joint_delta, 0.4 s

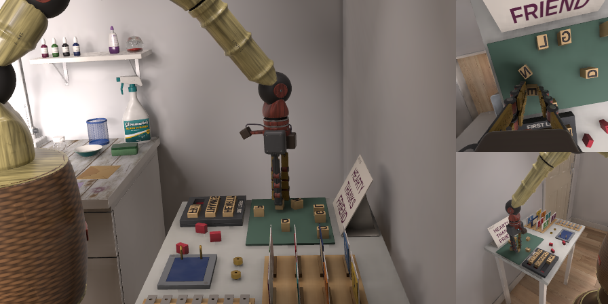R joints 1 39 29 74 0 37 31, 691 -7 45, 1 0 -100, -52 -85 0, 26. Torso joints 238. Base. Camera 178 -1300 550, 27 92 -27, 95 -30 -6

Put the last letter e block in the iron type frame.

R495454502535500514577498 B500500500
